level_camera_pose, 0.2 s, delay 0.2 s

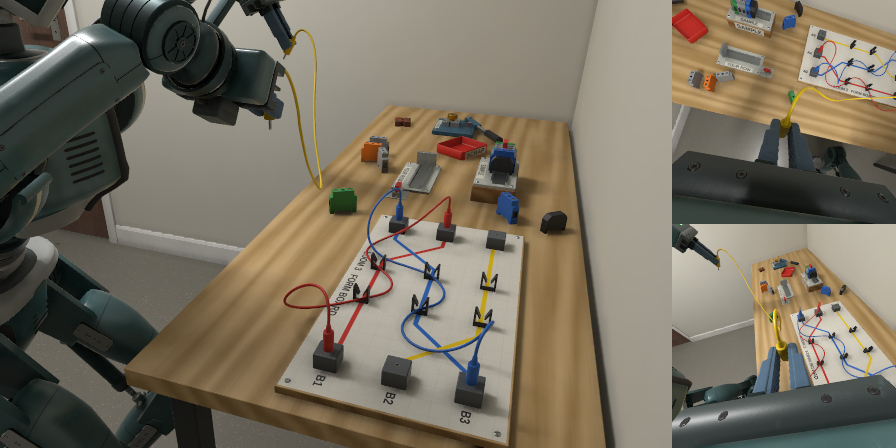R -80 170 643, 34 52 79, 92 0 -40, 13. L -93 171 1126, 48 87 -15, -30 0 -96, 13. Base. Camera 498, 0 45 89, 100 -1 0
R480543411534552579592500460013 L477543531548587485470500404013 B500500500

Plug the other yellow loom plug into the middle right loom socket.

R480543411534551579592501460000 L477543531548587485470501405000
